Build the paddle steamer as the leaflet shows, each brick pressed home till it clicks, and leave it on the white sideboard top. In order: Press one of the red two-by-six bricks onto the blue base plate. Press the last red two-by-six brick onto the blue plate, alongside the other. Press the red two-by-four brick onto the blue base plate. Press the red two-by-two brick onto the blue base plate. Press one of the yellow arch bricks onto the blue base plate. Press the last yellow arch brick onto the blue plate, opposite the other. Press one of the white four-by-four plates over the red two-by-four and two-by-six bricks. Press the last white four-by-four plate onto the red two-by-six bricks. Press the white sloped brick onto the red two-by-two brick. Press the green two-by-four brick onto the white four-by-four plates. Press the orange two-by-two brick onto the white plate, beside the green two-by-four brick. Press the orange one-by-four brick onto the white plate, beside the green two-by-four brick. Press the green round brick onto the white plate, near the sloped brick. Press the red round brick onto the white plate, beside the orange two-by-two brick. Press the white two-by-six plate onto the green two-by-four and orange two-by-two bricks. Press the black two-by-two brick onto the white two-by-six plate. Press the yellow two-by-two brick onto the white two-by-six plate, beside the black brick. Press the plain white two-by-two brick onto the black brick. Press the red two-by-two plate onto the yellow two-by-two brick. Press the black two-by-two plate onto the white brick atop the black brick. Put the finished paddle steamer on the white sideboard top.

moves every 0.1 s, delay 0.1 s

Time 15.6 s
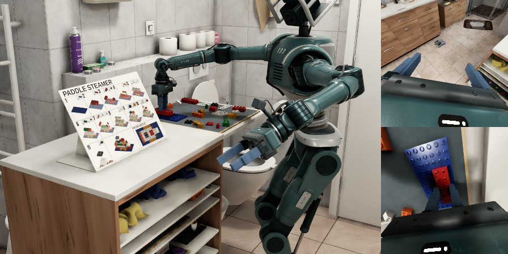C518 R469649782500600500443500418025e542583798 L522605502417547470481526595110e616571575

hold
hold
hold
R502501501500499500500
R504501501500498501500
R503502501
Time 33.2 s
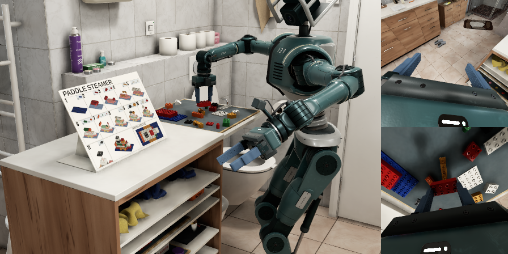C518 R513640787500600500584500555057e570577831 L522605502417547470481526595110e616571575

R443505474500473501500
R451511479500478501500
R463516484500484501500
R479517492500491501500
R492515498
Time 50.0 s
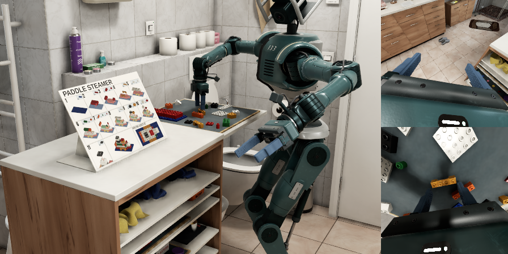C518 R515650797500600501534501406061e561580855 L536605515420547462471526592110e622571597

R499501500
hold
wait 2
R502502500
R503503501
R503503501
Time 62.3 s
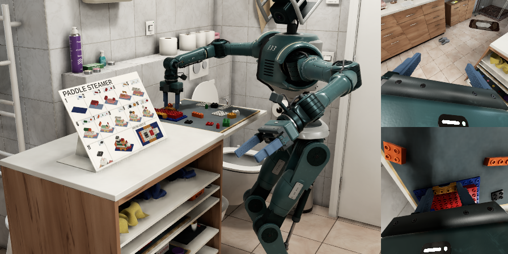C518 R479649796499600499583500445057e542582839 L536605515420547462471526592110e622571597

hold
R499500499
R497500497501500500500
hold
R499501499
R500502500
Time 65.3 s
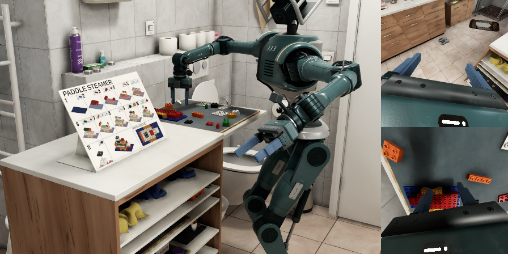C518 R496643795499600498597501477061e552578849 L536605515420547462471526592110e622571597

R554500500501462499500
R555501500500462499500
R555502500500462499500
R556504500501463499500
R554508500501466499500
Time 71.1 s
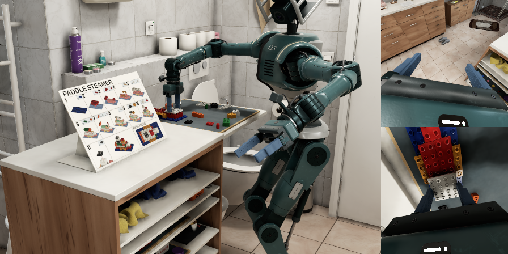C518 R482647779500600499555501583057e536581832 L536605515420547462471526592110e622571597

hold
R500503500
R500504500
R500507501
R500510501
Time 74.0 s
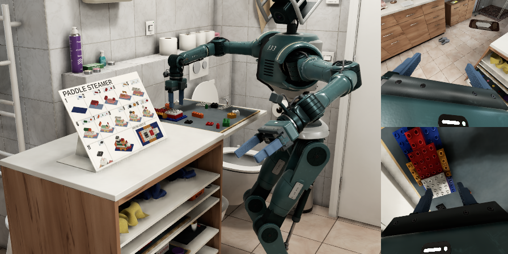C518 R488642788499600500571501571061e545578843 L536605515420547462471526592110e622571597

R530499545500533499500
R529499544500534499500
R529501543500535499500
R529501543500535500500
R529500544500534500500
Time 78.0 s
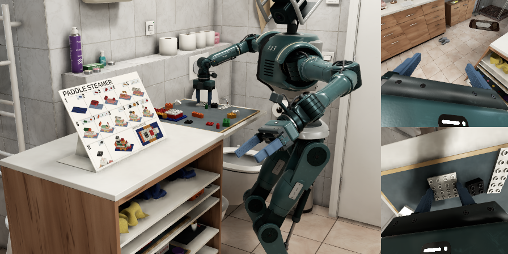C518 R520654840499600500586500449057e590578864 L536605515420547462471526592110e622571597

R479468479500480500500
R468475469500473500500
R463486464500470499500e454497488 Le500500501
R461494462500467500500
R461497463500466501500
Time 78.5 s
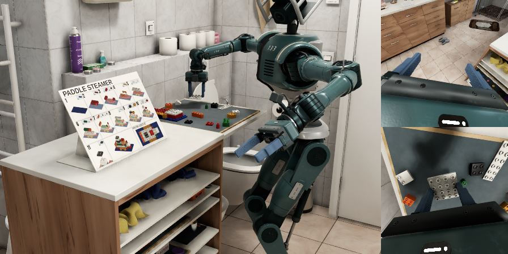C518 R507643826500600500599500489057e571577859 L536605515420547462471526592110e622571597

R462500462500466500500
R461500462500465500500
R461501462500465500500
R461501462500466501500
R461501462500467501500
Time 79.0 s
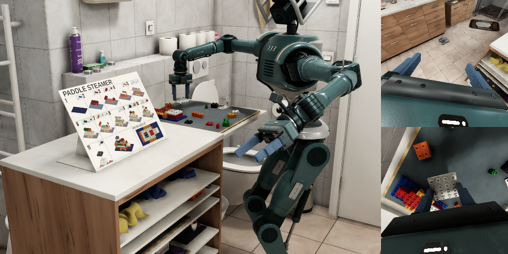C518 R487642806500600500587500550057e548578845 L536605515420547462471526592110e622571597

R461502462500470501500
R465505465500475501500
R472508472500481501500
R483510484500489500500
R493510494
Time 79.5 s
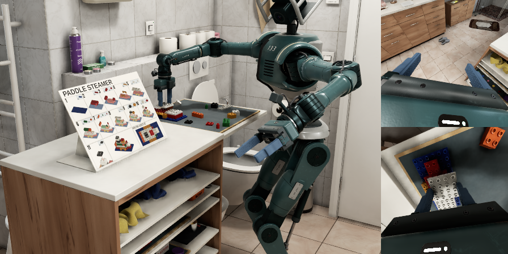C518 R469645789499600500556500583057e533581827 L536605515420547462471526592110e622571597

R499507499
R500504500
hold
hold
hold
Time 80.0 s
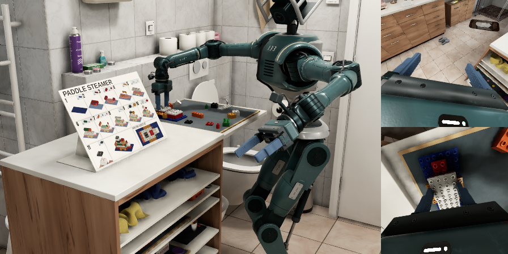C518 R468647788500600500555500583057e533582827 L536605515420547462471526592110e622571597

R502500499499500500500
R503501498
R502502498
R500502499
R500503500
R500504501
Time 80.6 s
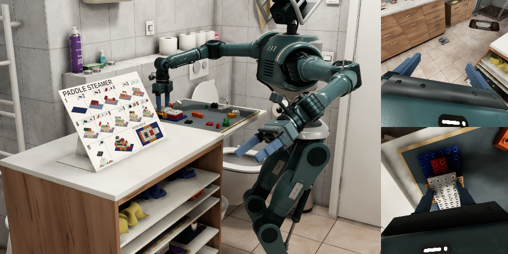C518 R469648787500600499555501583057e533582827 L536605515420547462471526592110e622571597

R501507501
R501512501500500499500
R502517501
R502522502
R503527502500500498500
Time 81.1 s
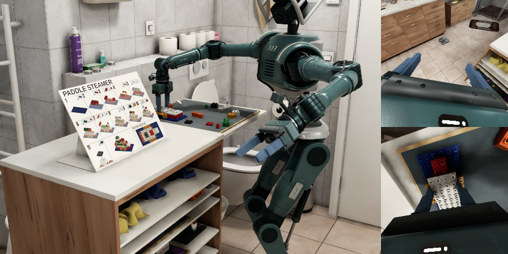C518 R469648787499600499555501583057e533582827 L537605515420547462471526592110e622571597

R503531502
R503532502
hold
hold
R502516501500500499500e500501501
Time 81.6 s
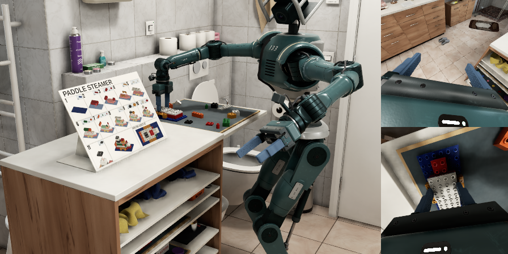C518 R469648787499600500555501583057e533583826 L537605515420547462471526592110e622571597

R501502500500500500500
R501499500
R501498500499500500500
hold
R500500500
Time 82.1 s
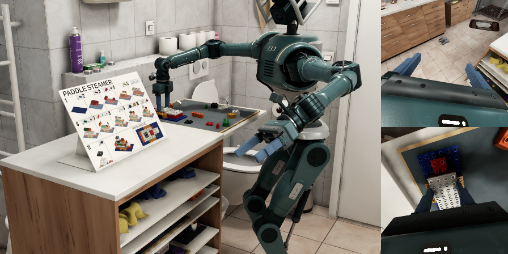C518 R469648787499600499555501583057e533581828 L536605515420547462471526592110e622571597

R499502500
R500503500
R500502501
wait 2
R500502500
R501506500
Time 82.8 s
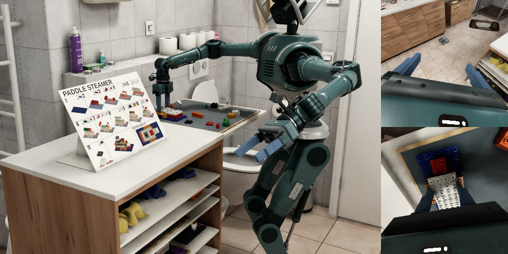C518 R469649788499600499555501583057e533581827 L536605515420547462471526592110e622571597

R501511501500500499500
R501516501
R502521501
R502526501501500498500
R503530502
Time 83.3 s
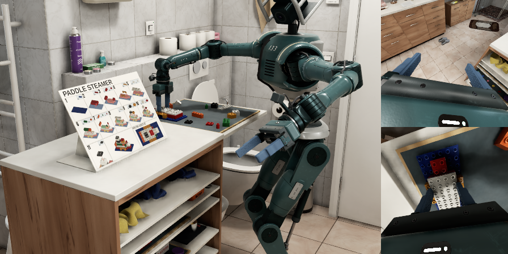C518 R469649788499600499555502583057e533582827 L537605515420547462471526592110e622571597

R503529502
hold
hold
R502515501500500499500
R500503500500500500500
R500500500
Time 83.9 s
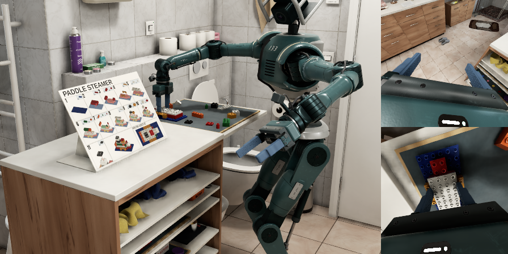C518 R469649788499600500555501583057e533582827 L537605515420547462471526592110e622571597

R500500500500500501510
R500500500500500501504
hold
hold
hold
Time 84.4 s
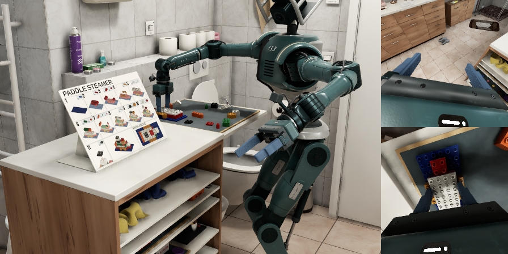C518 R469649788498600500555501583061e533582828 L536605515420547462471526592110e622571597

hold
R500493500500501500500
R501485503500506500468
R503482515500518500500
R507485527500530500500
R508490534500538500500
R509495534500541500500
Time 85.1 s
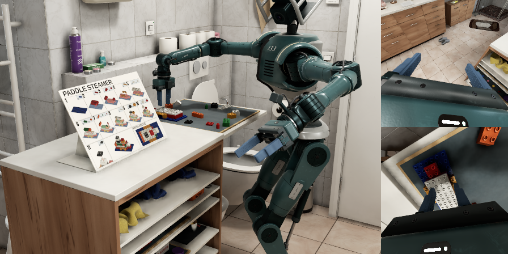C518 R471642795498600500578501563035e538579834 L536605515420547462471526592110e622571597

R508498533500542500500
R508499531500543500500
R507500530500543500500
R507501530500543500500e512496513
R507500529500543500500
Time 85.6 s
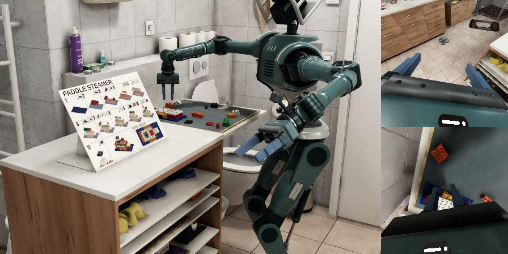C518 R475642812499600501600501491029e545578843 L536605515420547462471526592110e622571597

R507500529500543500500
R508500529500543500500
R508501530500543500500
R507501530500543500500
R507502531500543500500
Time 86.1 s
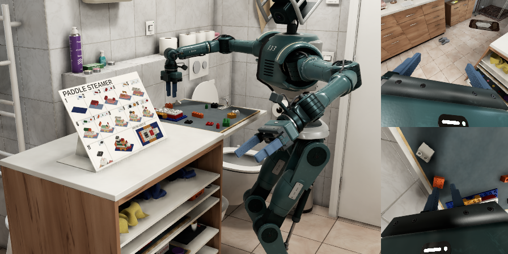C518 R479642827500600500564501423029e552578848 L536605515420547462471526592110e622571597

R508504533500542500500
R508507533500541500500
R507512529500536500500
R506516523500528500500
R503516513500517500500
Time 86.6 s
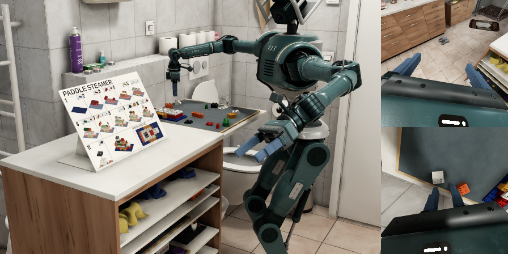C518 R483645843500600500499500400029e557580852 L536605515420547462471526592110e622571597

R501513505501508500500
R500507500
hold
hold
R500501500
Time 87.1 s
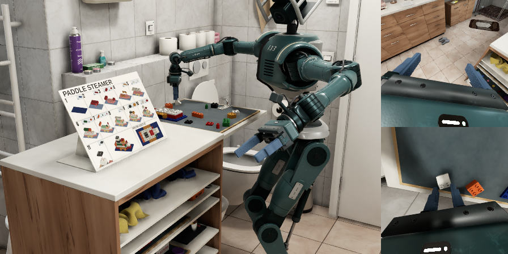C518 R483650845500600500487500401029e557581852 L536605515420547462471526592110e622571597

hold
R500500500
R501500500500499500500
R503502499499495501500
R504504498499492501500
R503504499500494500500
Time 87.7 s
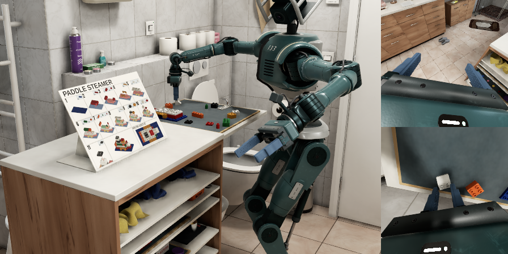C518 R484651845499600500492500400029e558581853 L536605515420547462471526592110e622571597

R501503499500497500500
R500504499
R500506500
hold
hold
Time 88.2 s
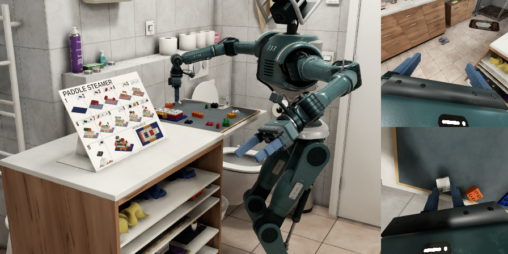C518 R484653845499600499496499400029e558582853 L536605515420547462471526592110e622571597

R500502500500500500471
hold
hold
hold
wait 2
R500492500500498500500e501494501
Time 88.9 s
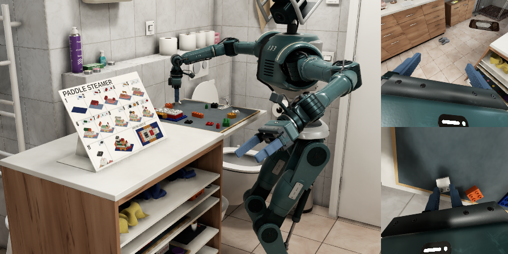C518 R484653845499600500496500400025e558582853 L536605515420547462471526592110e622571597

R499483498500494500500e500490501
R494473490500481500500
R491471481500467500500
R487476473500458500500
R485485469500455500500
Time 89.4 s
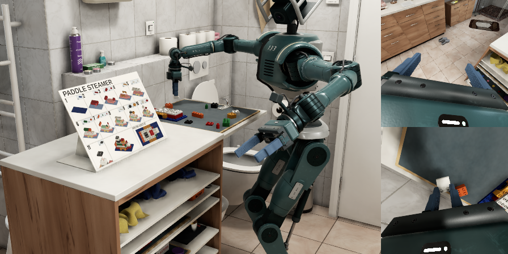C518 R481641838499600500537500407025e556577851 L536605515420547462471526592110e622571597

R484492468500453499500
R484496469500453500500
R485499470500453500500
R485500471500453500500
R485500470500453500500
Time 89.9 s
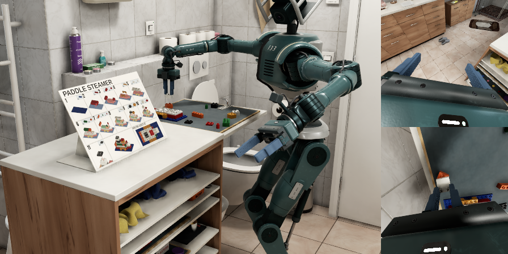C518 R473639822499600499594500467025e546577843 L536605515420547462471526592110e622571597

R485500470500453500500
R485500469500453500500
R484500469500453501500e482497479
R484501467500453501500
R483502466500455500500
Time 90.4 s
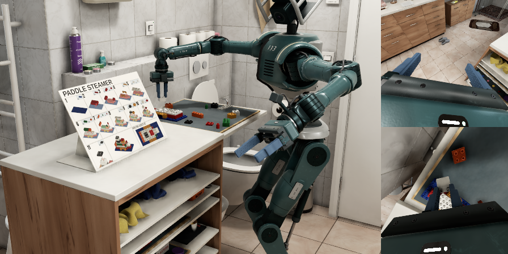C518 R465639806499600499587501549025e536577832 L536605515420547462471526592110e622571597

R484505468500461500500
R486507472500469500500
R492509483500480500500
R497511493500491500500
R499508499
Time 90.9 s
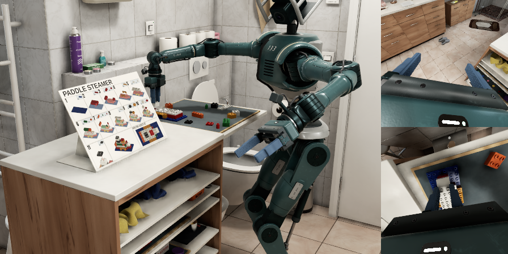C518 R459643794500600499555501583025e530580821 L536605515420547462471526592110e622571597

hold
R500500500500499500500
hold
hold
R501501499
R503502498
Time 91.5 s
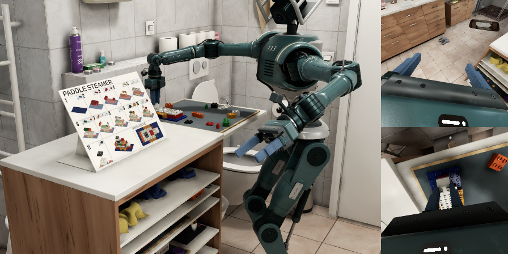C518 R459644794500600499554501584025e530580821 L536605515420547462471526592110e622571597

hold
R501502500
R500503500
R500504500
R501507500
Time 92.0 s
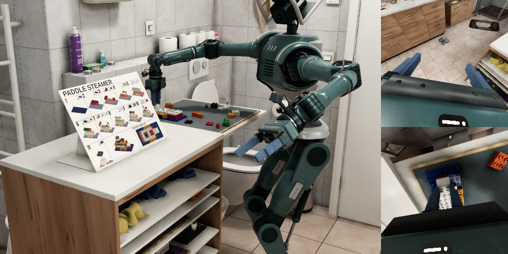C518 R460645793500600499554501584025e530581822 L536605515420547462471526592110e622571597

R501511501500499499500
R502515501
R502518501
R502517501
R502517501500500498500
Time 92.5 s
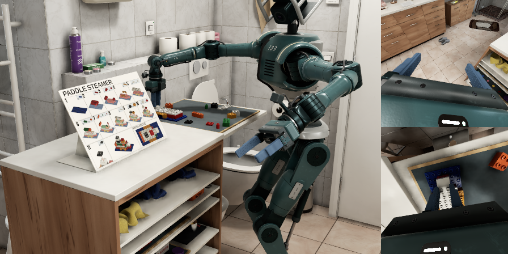C518 R460646793499600499554501584025e530582821 L537605515420547462471526592110e622571597

hold
hold
R501509500500500499500
R500502500500500500500
R500500500
